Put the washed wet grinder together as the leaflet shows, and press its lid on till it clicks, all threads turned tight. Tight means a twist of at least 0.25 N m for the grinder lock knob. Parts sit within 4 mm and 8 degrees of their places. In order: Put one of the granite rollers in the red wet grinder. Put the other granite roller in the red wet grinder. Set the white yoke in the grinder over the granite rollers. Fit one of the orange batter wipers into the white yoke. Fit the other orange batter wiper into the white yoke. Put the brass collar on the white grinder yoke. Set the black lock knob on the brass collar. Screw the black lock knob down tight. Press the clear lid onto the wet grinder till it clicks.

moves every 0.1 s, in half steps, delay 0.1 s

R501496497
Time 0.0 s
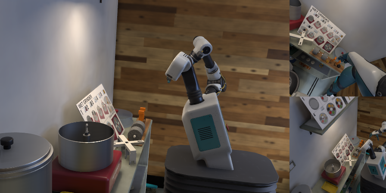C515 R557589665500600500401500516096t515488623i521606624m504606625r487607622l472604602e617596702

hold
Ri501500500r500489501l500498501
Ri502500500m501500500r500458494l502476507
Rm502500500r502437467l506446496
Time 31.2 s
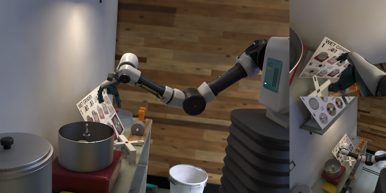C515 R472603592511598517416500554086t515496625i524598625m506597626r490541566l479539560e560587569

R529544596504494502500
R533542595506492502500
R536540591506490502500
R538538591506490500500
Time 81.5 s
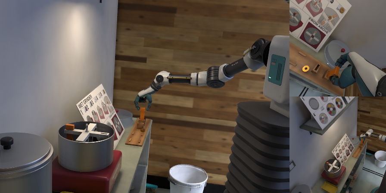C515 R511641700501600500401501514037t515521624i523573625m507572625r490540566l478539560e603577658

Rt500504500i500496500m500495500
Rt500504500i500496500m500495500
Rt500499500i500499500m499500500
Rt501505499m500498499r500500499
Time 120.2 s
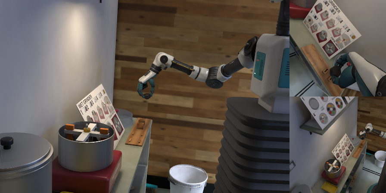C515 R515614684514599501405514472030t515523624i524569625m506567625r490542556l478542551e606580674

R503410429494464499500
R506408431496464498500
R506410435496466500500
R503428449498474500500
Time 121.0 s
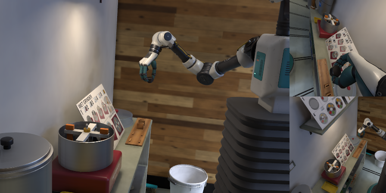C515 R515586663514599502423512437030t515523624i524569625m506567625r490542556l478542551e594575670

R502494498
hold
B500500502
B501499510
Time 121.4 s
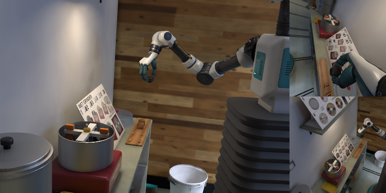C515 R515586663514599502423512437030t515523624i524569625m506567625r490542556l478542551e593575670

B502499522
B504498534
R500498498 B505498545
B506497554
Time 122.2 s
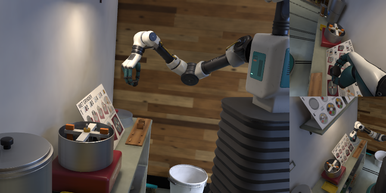C515 R493586632513599505440512421030t515523624i524569625m506567625r490542556l478542551e567575657

B508496582
B508496582
B509496581
B508496577
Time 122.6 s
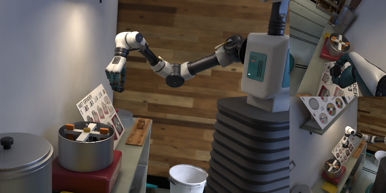C515 R479586597512599508460512409030t515523624i524569625m506567625r490542556l478542551e545575639

B507496571
B506497563
B506497554
B505498544
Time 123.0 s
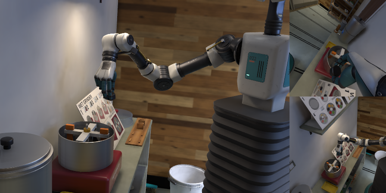C515 R473586561510599511482512402030t515523624i524569625m506567625r490542556l478542551e527575614

B504498534
B502499522
B501499510
hold
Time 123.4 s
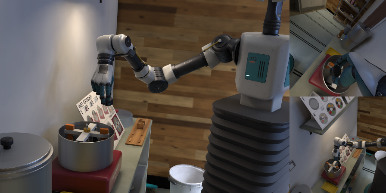C515 R472586547509599512490513401030t515523624i524569625m506567625r490542556l478542551e523575607

hold
hold
hold
R484484479492490504500
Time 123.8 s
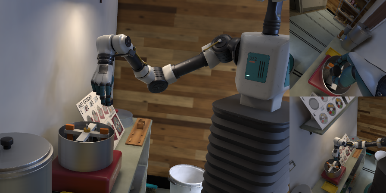C515 R472586546508599512490512401030t515523624i524569625m506567625r490542556l478542551e523575607

R465474461481480507500
R454472452478474511500
R452480455481472510500
R452496461485472511500
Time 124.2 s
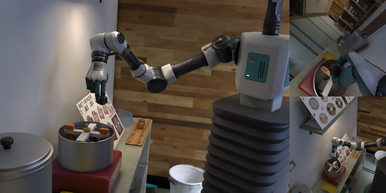C515 R464583539503600501504501400030t515523624i524569625m506567625r490542556l478542551e519571594

R455514470490470510500
R465540486498468506500
R476560501503468503500
R491570511507472501500
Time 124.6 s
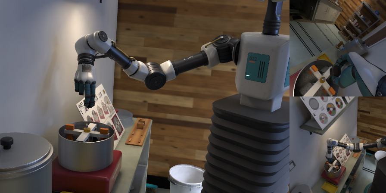C515 R455588534499600496526496404030t515523624i524569625m506567625r490542556l478542551e517564582

R501566514508480499500
R505548509506490499500
R505526504
R504508501
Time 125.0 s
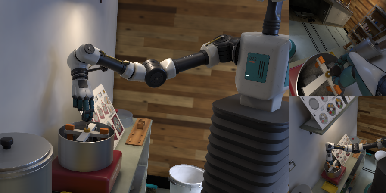C515 R454601536500600500538500407030t515523624i524569625m506567625r490542556l478542551e517562578

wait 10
R506496499
hold
hold
R504496501
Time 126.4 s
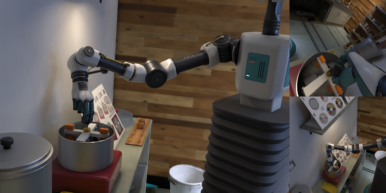C515 R454602536500600500537500407030t515523624i524569625m506567625r490542556l478542551e518563578

R505498504
R505502504
R506504502
R506504499
R506504499
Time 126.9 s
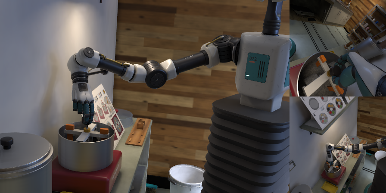C515 R454604536500600500537500407030t515523624i524569625m506567625r490542556l478542551e518563579

hold
hold
hold
R504502501
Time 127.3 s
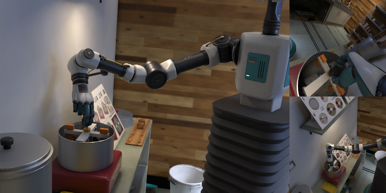C515 R454604536500600500537500407030t515523624i524569625m506567625r490542556l478542551e518564579

R504510501
R504512501
R504506501
hold
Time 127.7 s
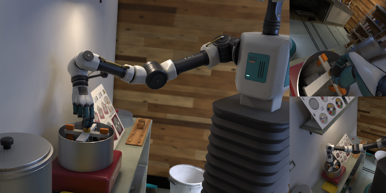C515 R454606536500600500537500407030t515523624i524569625m506567625r490542556l478542551e518564579

hold
R503500500502504501500t502525493i498486497m499488496r500501500
R503500500502514501500t503532489i498483495m499485494
R502500501500536500500t503533489
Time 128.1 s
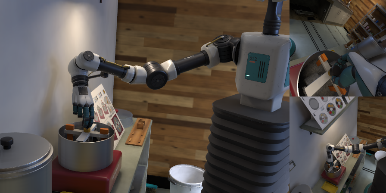C515 R454607536500600500534500406028t515523624i525568625m506565625r490543556l478542551e519566580

R503500503500556500500t503534488i497482494m500486494
R503498503500568500500
R503500503500578500500
R503500503500590500500t505531489i497484495m500487495
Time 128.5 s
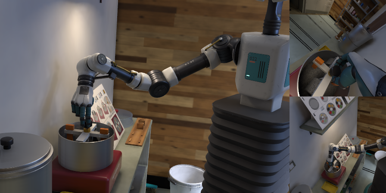C515 R454607536500600500489500401028t514524624i525567625m506565625r490543556l478542551e524579592

R505500504500600500500t505529491i497485496m500488496
R505500504500606500500t505527492i497486496m500489496
R506500502500606500500t504526492
R506500502502612501500t504524493i498486496m500489496
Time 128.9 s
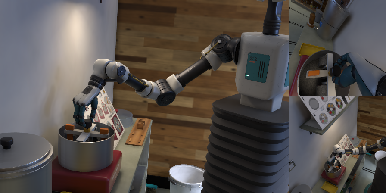C515 R454607537500600500426500433028t514524624i524568625m506566625r490543556l478542551e533590594

R506500502502616501500t504523493i498487496m500490496
R507498504500620500500
R509500502501618498500t504523494
R507498501503620500500t504525493i497485496m500489496
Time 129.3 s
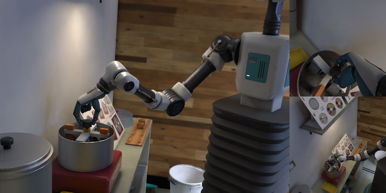C515 R455607537500600499400500508028t515524624i525568625m506566625r490543556l478542551e540593576

R508498499503618500500t504527491i497484495m500488495
R508498499503614500500t504529490
R508498499503608500500t504528491m500487495
R507498498502592501500t504529490i497483495
